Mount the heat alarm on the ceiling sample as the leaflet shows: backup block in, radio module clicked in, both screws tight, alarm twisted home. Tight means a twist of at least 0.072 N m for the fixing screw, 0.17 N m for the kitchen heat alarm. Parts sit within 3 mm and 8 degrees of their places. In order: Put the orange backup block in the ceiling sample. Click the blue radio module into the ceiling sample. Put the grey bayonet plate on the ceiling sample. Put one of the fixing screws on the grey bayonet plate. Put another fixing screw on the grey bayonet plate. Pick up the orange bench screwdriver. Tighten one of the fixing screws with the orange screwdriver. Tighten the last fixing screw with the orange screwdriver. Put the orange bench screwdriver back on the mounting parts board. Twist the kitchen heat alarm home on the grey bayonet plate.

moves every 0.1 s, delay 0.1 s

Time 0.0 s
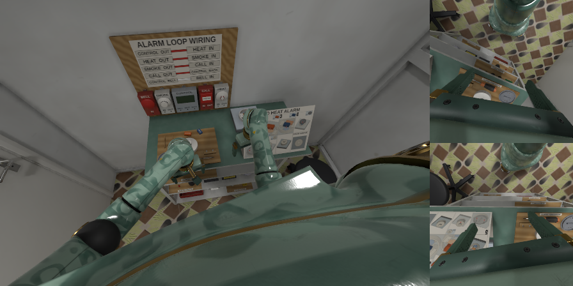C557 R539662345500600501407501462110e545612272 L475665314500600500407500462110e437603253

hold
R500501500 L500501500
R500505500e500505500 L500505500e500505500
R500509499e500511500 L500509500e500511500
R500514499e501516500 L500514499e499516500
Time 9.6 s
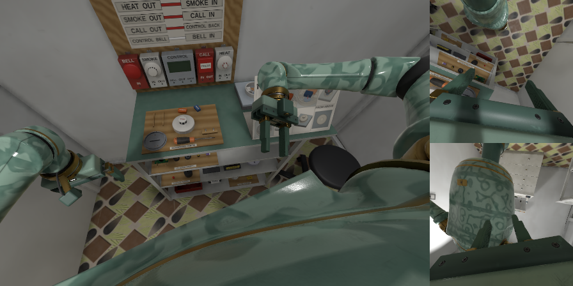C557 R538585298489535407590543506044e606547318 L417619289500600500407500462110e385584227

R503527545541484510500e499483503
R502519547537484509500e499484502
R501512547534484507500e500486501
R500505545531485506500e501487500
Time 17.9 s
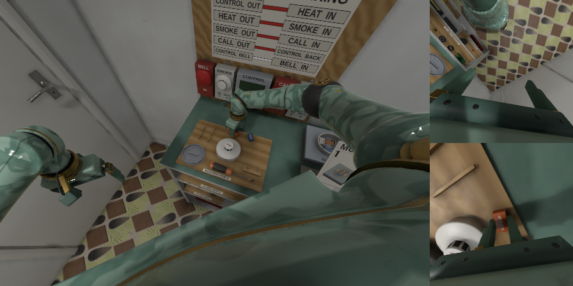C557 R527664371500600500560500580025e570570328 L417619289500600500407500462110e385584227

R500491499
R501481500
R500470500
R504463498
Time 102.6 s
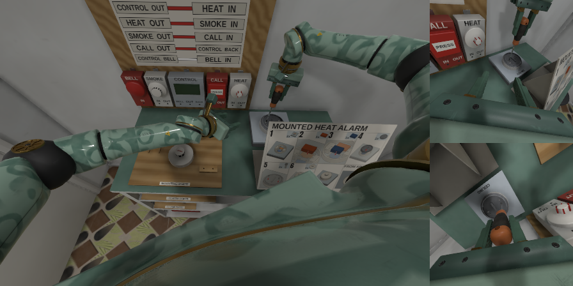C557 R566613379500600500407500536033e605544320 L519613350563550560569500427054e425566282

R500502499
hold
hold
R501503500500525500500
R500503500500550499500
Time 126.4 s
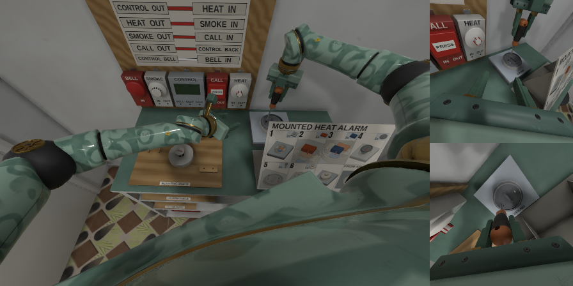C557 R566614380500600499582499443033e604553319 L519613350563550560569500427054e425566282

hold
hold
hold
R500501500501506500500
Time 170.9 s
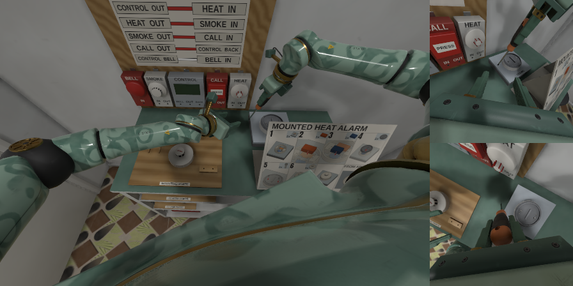C557 R547607368478596520566500575033e614547311 L519612350563550560569500427054e424565282

R478499490502456505500 L500494500
R479499490502456505500e491500509 L500494500
R479499490501455505500 L500494499
R480499489500455506500 L500494499
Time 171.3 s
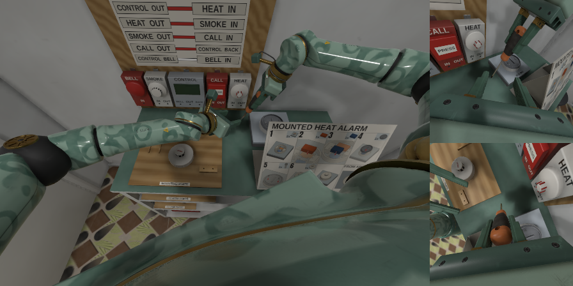C557 R539607365465593505514500599033e612548313 L519610350563550560569500427054e424564282

R481499488499456505500 L500494500
R482498489499457505500 L500495500
R484499490499460504500 L500496499
R488499492499470503500 L500497499
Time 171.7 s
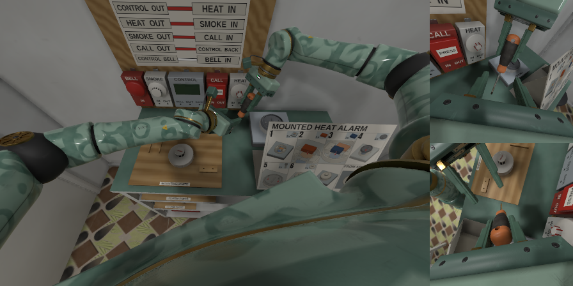C557 R530607360464590476445500584033e601549322 L519607350563550560569500427054e423562283

R493499494499481502500
R497499497499491501500
hold
hold
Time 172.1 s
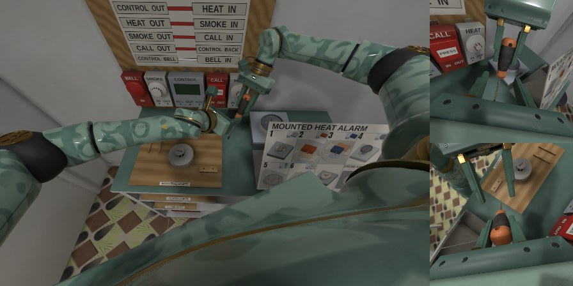C557 R528607358468589469431500573033e597549325 L520607350563550560569500427054e423561283

hold
R500499499
R500499499500499500500
L503501502
L506503504
L510507508
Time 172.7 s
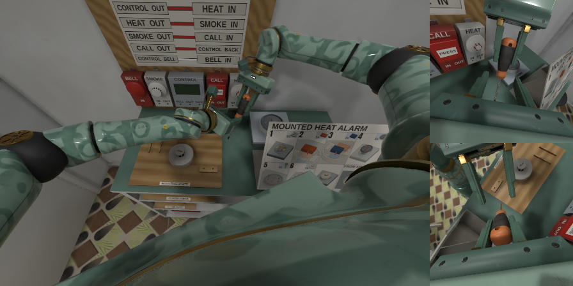C557 R528607358468589469431500572033e596549325 L520607350563550560569500427054e424562283

L512510511
L514510512
L513509511
L509506508
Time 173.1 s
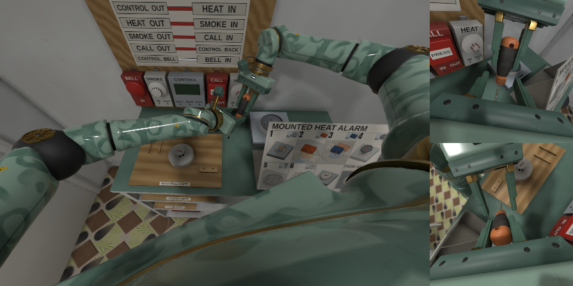C557 R528607358468589469431500572033e596549325 L526612355563550560569500427054e434562285

L505504505
L502501502
hold
hold
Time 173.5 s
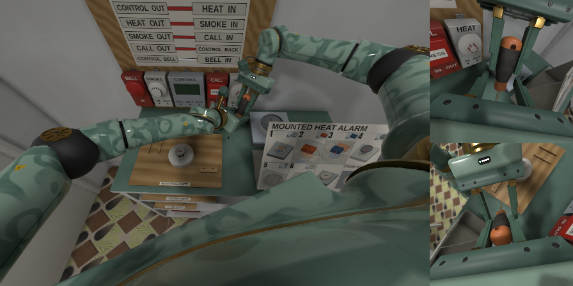C557 R528607358468589469431500572033e596549325 L528613357563550560569500427054e437562286

L499500500500500500460
L500500500500500500460
L500499500500500500460
L500499499500500500490
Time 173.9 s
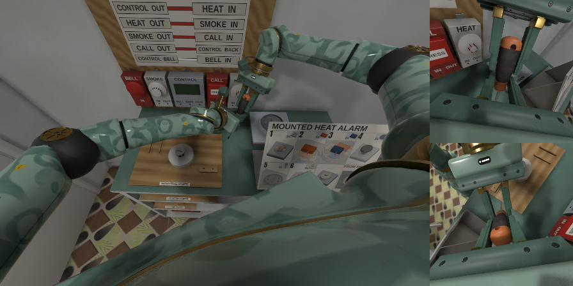C557 R528607358468589469431500572033e596549325 L528614357563550560569500427027e437562286

L500499499500500500490
L500500499500500500490
hold
hold
L500499500
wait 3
R500500499500500500521
hold
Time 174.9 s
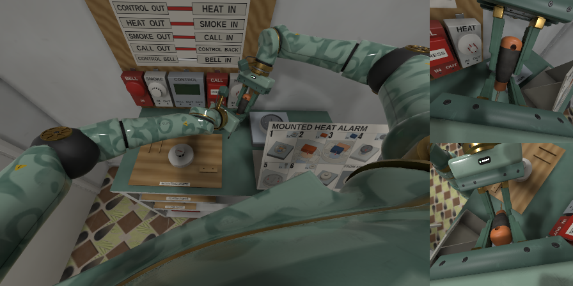C557 R528607358468589469431500572038e596549325 L528613357563550559569500427027e437562286

hold
hold
R501497500
R502494502
R504487504
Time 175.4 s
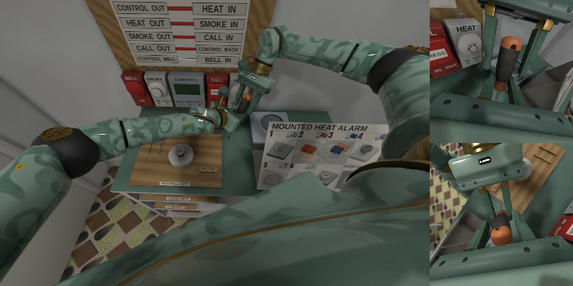C557 R528606359468589469431500572054e597549325 L528614357563550559569500427027e437562286

R507480506
R508476508 L499500499500499500500
R509475508501500499500 L498500498500498500500
R508478507502500498500 L495502497499495501500
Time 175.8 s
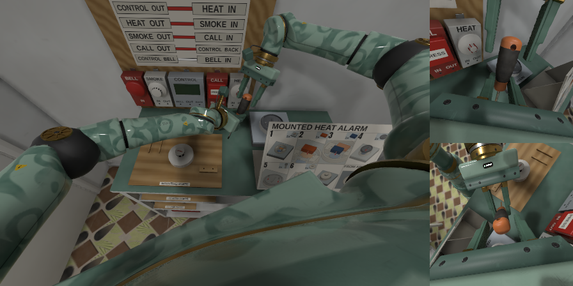C557 R531598362468590469431500572054e597544325 L528614357562550560569500428027e436563285

R505485505503500497500 L491504495497490503500
R503492503503500497500 L486507492493483505500
R501498501503500497500 L479510488491476506500
R499501500503500496510 L474512485489472506500
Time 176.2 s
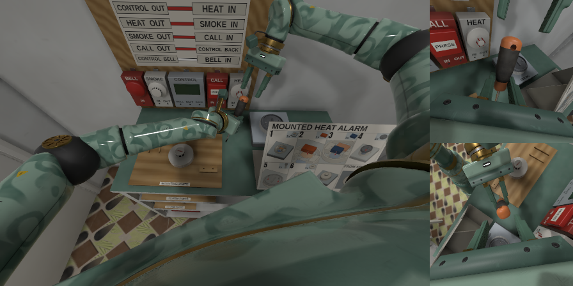C557 R534592364471592473431500572054e598542325 L523616355548557567582499442027e435569283

R497503499504500496500 L471512484487469506500e509520491
R494506498504500496500 L471513482486468505500e514519492
R492509497504500496500 L472514480486467503500
R489510497504500496500 L472513479485467502500
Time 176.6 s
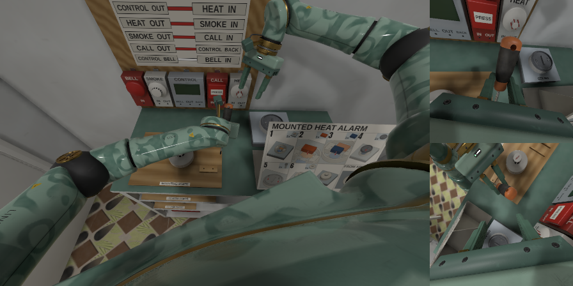C557 R532594363477595478431500572064e596542326 L510622348512573568599499484027e439577279

R488510497504500496500 L473513479485467500500
R488510497504500496500 L473513478485467498500
R487511496504500496500 L474513478486467496500
R487511496504500496500 L475513477486468495500
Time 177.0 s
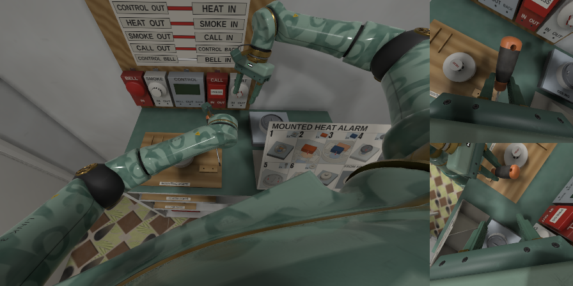C557 R527599362483597484431500572064e593543328 L499627339485586549595498533027e444583275

R488511497504500496500 L476513477487468493500
R488511497504500497500 L477513477488467492500
R488510497504500497500 L478513477489467490500
R488510496504500496500 L479512477490467489500
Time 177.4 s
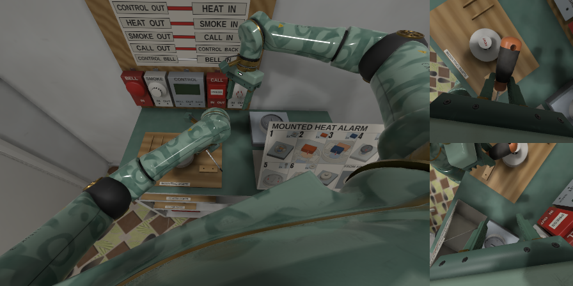C557 R521604361488599489431500573064e588545329 L488633330478595523568498573027e445590270

R487510496504500496500 L479511478492468488500
R487511497504499496500 L480513479493469488500
R488511497504499496500 L481516480495471488500
R489510497504500496500 L481521482497477490500
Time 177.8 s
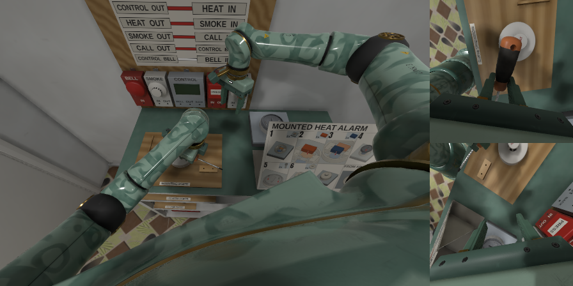C557 R516609360495600495431500572064e583547331 L480638321490599504528499596027e438597262

R489509496503500497500 L481527483498483492500
R491507497503500498500 L483532485499490495500
R493506498502500498500 L487535489500496498500
R496504499501500498500 L491533493
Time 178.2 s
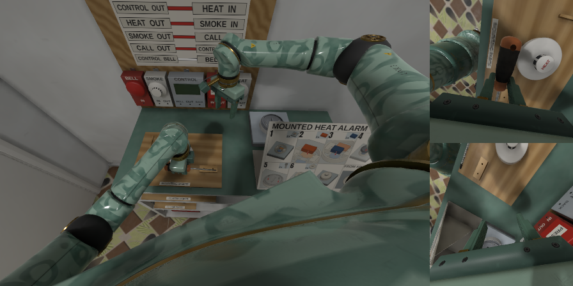C557 R512612359499600499431500572064e579548333 L473649315500600500507500600027e433601255

R498501500501500499500 L495527496500500500500
L498519498
R500499499 L500511498
L501505499
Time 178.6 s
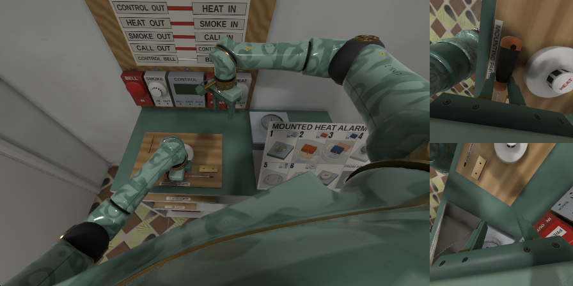C557 R511613359500600500431500572064e577548333 L470662313500600500506500600027e431603251

L500502500
L500500500
hold
hold
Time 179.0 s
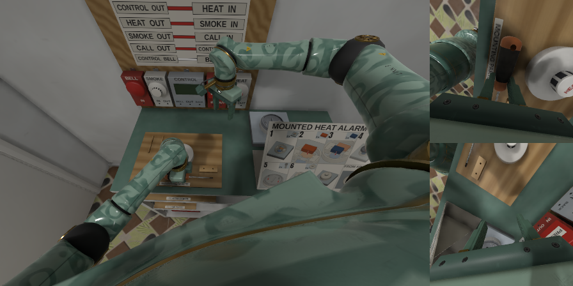C557 R511613359500600500431500572064e577548333 L470663313500600500506500600027e431603251

L500500499
L500501499
L501503500
L501504500
L500503500
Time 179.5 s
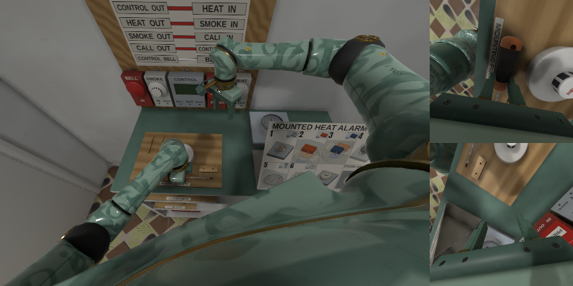C557 R511613359500600500431500572064e577548333 L470664313500600500506500600027e432603251

L500504499
L500503499
hold
L500500500
hold
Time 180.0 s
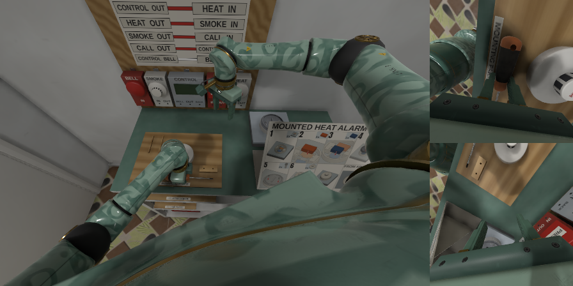C557 R511613359500600500431500572064e577548333 L470665313500600500506500600027e432603251

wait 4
L500500500500500500515
hold
hold
L500499499
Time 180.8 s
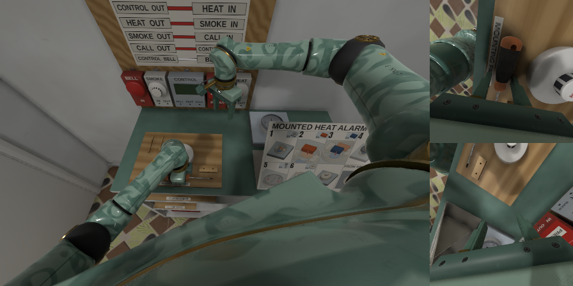C557 R511613359500600500431500572064e577548333 L470665313500600500506500600042e432603251

L500497499
L500492499
R499500499 L499485500
R498501499 L498477499
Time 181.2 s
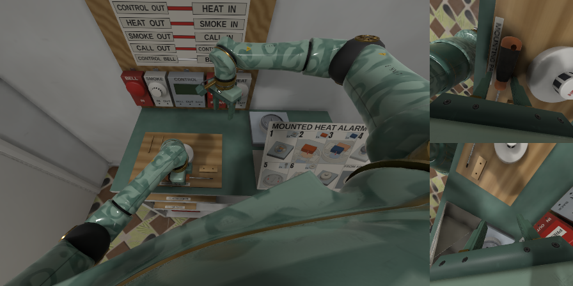C557 R511613359500600500431500572064e577548333 L470663313500600500506500600042e431603251

R494503497 L492471497
R488507494 L483468495
R480512491 L471468492
R472516489 L461472489
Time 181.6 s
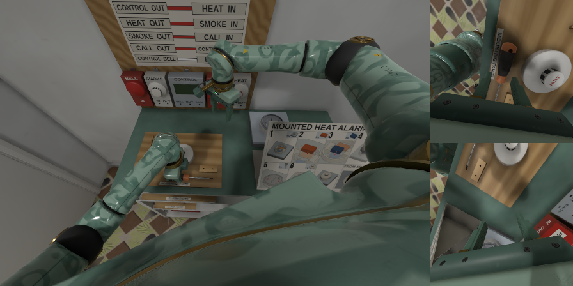C557 R507616357500600500431500572064e572550334 L465650311500600501506499600042e424602249

R466520487 L453476486
R463522485 L448478485
R461523484 L446479485e462489480
R461523484 L446479485e463487479
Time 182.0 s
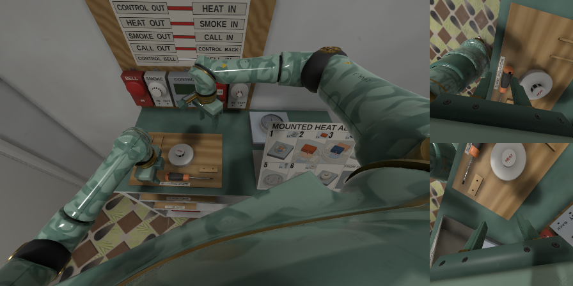C557 R492625352501600500431501572064e558557334 L444640305500600501506499600042e408599241

R462524484 L448480485e465484479
R462524484 L451481486e468483480
R465523486 L459483488e474485483
R471523488 L470487491
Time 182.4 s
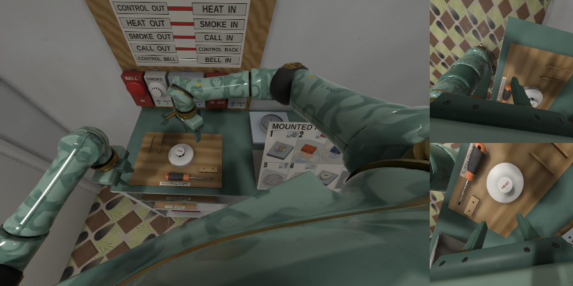C557 R477634346501600500431501572064e545562331 L425633300500600501506499600042e397594235

R478521491 L481492494
R485518494 L491496497
R491513497
R496509498
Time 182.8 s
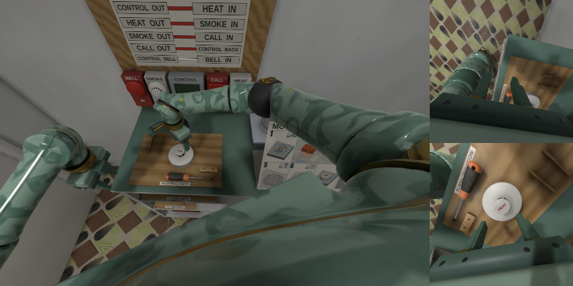C557 R467644342501600500431501572064e533568325 L416629298500600500506500600042e391590231

R499505499 L500500500
hold
hold
R500499500
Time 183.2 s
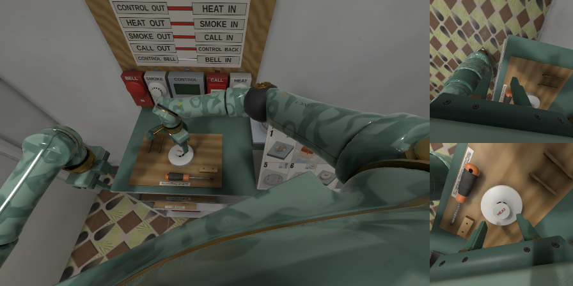C557 R466646342500600500431500572064e532569325 L416629298500600500506500600042e391590231

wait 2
R499503499
R497506498
R496511497
R496516497
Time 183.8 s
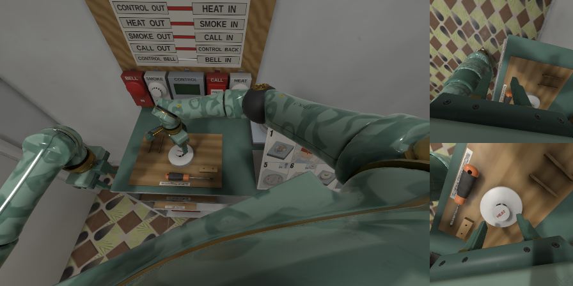C557 R465648341500600500431500572064e531570324 L416629298500600500506500600042e391590231

R496518497
R498516498
R499512499
R500507500
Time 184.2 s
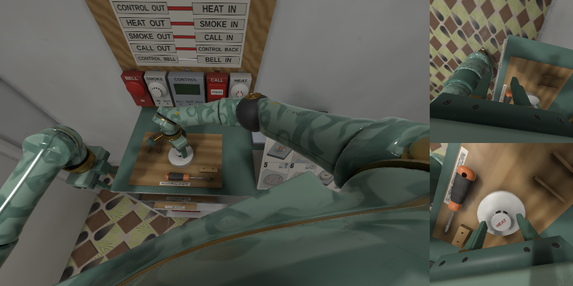C557 R464656340501600500431501572064e527574320 L416629298500600500506500600042e391590231

R500503500
hold
R500500499
hold
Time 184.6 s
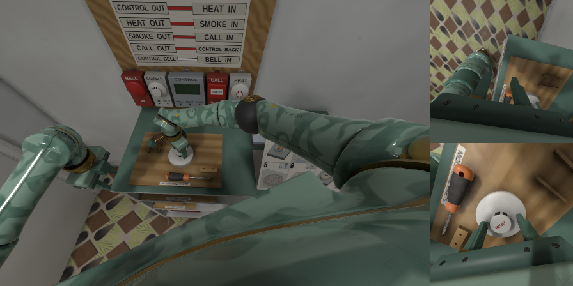C557 R463657340500600500431500572064e527574319 L416629298500600500506500600042e391590231

R501500500500500501460
R501499500500500501460
R500499500500500500460
R500499500500500500490
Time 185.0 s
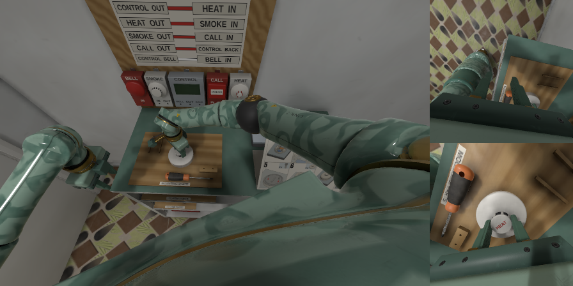C557 R463657340500600500431500572041e527575319 L416629298500600500506500600042e391590231

R500498499500500500490
R500493499500500500490
R501486500
R501474500
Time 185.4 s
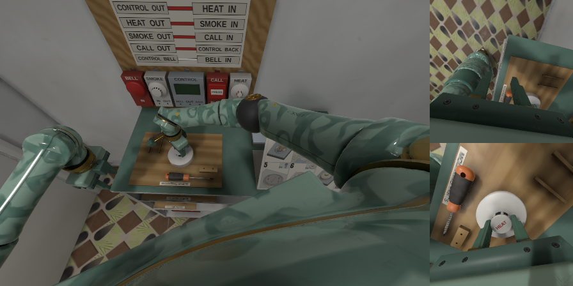C557 R463655340500600500431500572040e528574320 L416629298500600500506500600042e391590231

R501463501e510484513
R504456501
R509455503
R521462508
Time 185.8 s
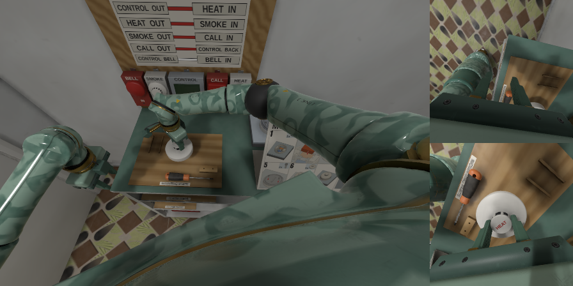C557 R465637341499600500431499572040e535565328 L416629298500600500506500600042e392590231

R534473512
R547486516
R557494520
R562498522
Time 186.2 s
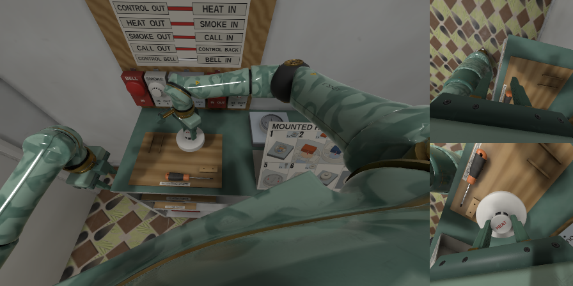C557 R484629348499600500431499572040e554559333 L416629298500600500506500600042e392590231

R563499522e555495500
R563500522e553496495
R564500522e550494492
R563500522
